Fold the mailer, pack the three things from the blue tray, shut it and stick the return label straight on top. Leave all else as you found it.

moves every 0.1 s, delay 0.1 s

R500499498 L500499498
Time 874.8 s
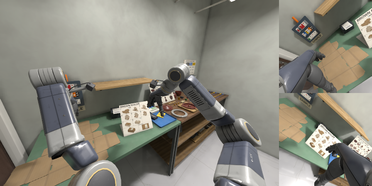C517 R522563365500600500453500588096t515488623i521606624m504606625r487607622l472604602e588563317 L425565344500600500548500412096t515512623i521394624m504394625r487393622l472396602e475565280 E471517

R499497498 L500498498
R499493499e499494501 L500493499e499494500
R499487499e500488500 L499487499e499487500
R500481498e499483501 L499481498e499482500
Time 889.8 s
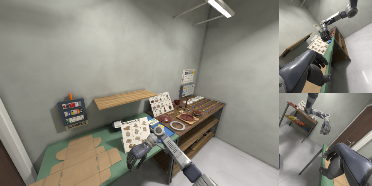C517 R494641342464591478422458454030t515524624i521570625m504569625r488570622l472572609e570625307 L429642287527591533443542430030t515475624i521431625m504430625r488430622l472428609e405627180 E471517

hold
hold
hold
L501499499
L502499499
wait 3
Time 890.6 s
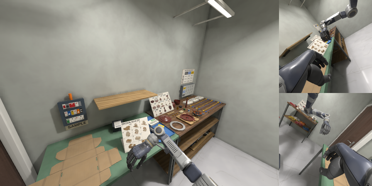C517 R494641342464591478422458454030t515524624i521570625m504569625r488570622l472572609e570625307 L430642287526591533443542430030t515475624i521431625m504430625r488430622l472428609e405628180 E471517

B502503499
B508510495
B515519490
B522528486
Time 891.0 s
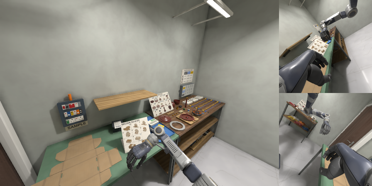C517 R493641342464591479422458453030t515524624i521570625m504569625r488570622l472572609e568625307 L429641287526591533442542430030t515475624i521431625m504430625r488430622l472428609e403628181 E471517

B529535482
B535541478
B538546476
B540549475
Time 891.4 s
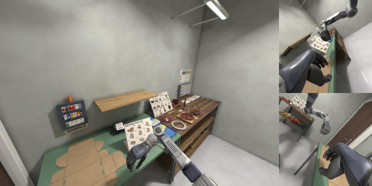C517 R493641342464591479422458453030t515524624i521570625m504569625r488570622l472572609e572625307 L429642287526591533443542430030t515475624i521431625m504430625r488430622l472428609e408628179 E471517

B541550474
B540549475
B537546476
B534541479
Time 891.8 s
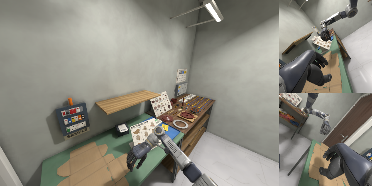C517 R494641342464591479422458454030t515524624i521570625m504569625r488570622l472572609e570625307 L430642287527591533443542430030t515475624i521431625m504430625r488430622l472428609e405628180 E471517

B529535482
B522527486
B515519490
B508510495
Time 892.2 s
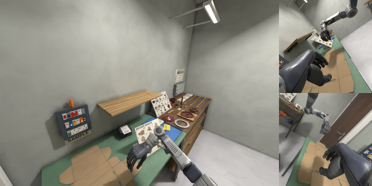C517 R495641342465591478422459454030t515524624i521570625m504569625r488570622l472572609e572625306 L431642287527591533443542430030t515475624i521431625m504430625r488430622l472428609e408627179 E471517

hold
hold
hold
hold
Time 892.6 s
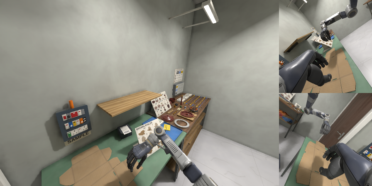C517 R494641342464591479422458453030t515524624i521570625m504569625r488570622l472572609e570625307 L430641287527591533443542430030t515475624i521431625m504430625r488430622l472428609e405628180 E471517

hold
hold
hold
hold
